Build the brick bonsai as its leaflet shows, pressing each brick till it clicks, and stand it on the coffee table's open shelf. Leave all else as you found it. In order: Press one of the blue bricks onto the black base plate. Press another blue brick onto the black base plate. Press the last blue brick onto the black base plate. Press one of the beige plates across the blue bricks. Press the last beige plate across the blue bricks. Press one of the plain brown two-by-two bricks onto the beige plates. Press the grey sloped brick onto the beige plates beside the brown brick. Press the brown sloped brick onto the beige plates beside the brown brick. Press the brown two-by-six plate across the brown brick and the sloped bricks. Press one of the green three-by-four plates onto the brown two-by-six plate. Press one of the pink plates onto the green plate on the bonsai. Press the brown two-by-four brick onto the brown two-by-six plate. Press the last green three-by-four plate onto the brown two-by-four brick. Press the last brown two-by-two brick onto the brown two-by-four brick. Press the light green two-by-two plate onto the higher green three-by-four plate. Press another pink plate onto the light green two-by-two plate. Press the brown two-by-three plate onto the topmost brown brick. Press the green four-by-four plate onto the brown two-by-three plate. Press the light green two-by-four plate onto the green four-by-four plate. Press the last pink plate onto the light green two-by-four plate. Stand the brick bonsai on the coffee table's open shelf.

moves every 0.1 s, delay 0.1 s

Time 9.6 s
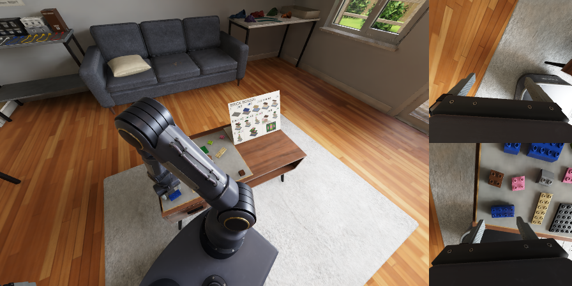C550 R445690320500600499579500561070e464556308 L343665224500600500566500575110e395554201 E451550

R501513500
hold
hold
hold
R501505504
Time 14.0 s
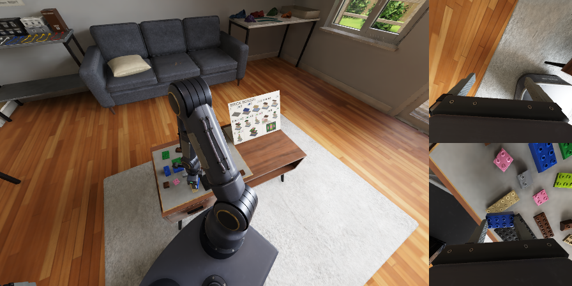C550 R476690337499600500502500600056e486555332 L343665224500600500566500575110e394554201 E451550

R536503517500473500500
R533503515501478500500
R527505513501483499500
R520507509500489499500
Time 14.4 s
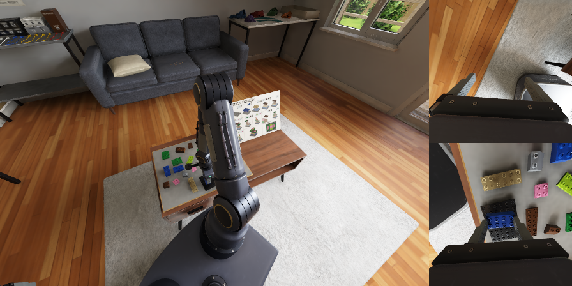C550 R492690345499600500459500591056e503557341 L343665224500600500566500575110e394554201 E451550

R511508505
R504508501
R501507499
R500505499
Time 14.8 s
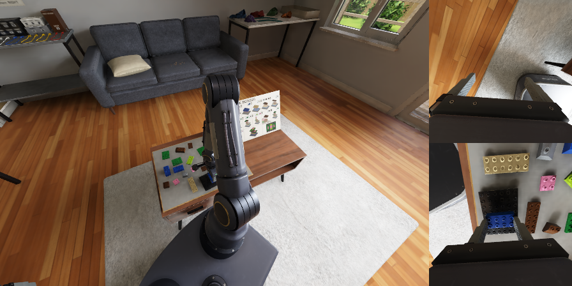C550 R496693347500600500453500588056e504558343 L343665224500600500566500575110e394554201 E451550

hold
hold
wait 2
R500501499500499500500
hold
